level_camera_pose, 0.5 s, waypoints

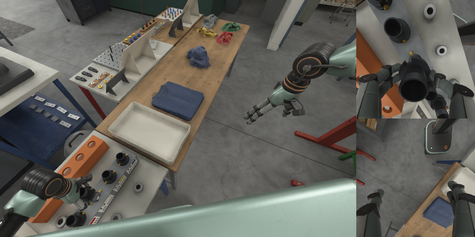R 336 453 326, 0 100 0, -99 0 -16, 126, tips 0 -75 146, 12 74 147, -12 74 147. L -383 688 92, 0 100 1, 54 1 -84, 54, tips 0 35 145, 12 -36 146, -12 -36 146. Base. Camera 875, 0 82 57, 100 0 0
R584613332500600500401500484126t500500500i500500500m500500500 L404672273500600501554501416054t500500500i500500500m500500500 B500500500

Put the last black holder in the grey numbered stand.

R584613331500600500401500484126 L405687273500600502554502416039t500465487i500530492m500530492
